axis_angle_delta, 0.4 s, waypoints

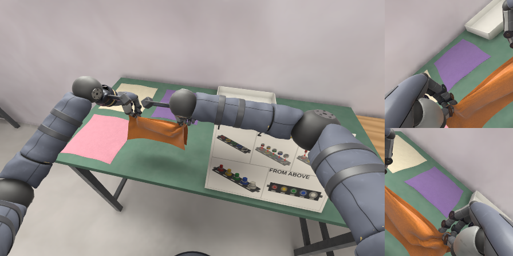R 575 40 187, 3 6 -100, 100 -9 2, 0, tips 17 48 120, 28 55 124, 5 55 124, -12 51 121, -27 53 109. L 617 225 187, 0 -6 -100, -94 35 -2, 0, tips 14 -49 120, 23 -58 126, 5 -59 127, -12 -50 122, -28 -52 109. Base. Head 0 48. Camera 129 0 660, 67 0 -74, 0 -100 0

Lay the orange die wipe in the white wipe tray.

right position: 0.6 -0.1 3.6; rotation: -0.01 1.00 0.00 0.5; thumb: 0.3 2.5 -1.5; index: -0.8 -1.7 -0.8; middle: 0.0 -0.7 -0.4; ring: 0.0 0.0 0.0; little: 0.0 0.0 0.0
left position: 0.7 -0.1 3.7; rotation: -0.01 1.00 0.01 0.7; thumb: 0.6 -2.5 -1.5; index: -0.3 2.3 -1.0; middle: 0.0 1.4 -0.7; ring: 0.0 -0.1 0.0; little: 0.0 0.0 0.0
base: 0.0 0.0 0.0
